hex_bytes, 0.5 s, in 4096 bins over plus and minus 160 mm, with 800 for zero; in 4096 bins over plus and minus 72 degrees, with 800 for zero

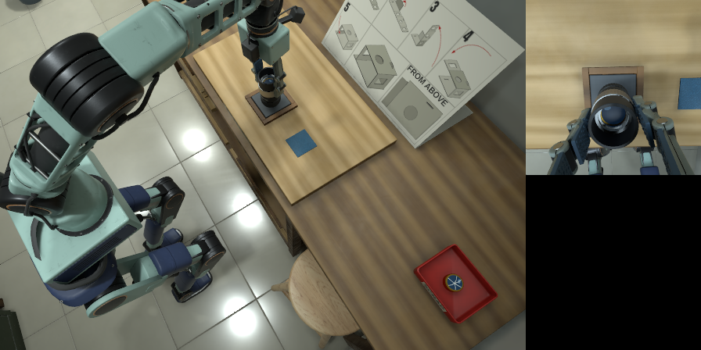R -44 695 519, 0 100 0, 70 0 -71, 55. Base. Camera 811, -8 93 36, 100 8 0

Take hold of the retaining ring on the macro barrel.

800800800800801C79AC2800800800
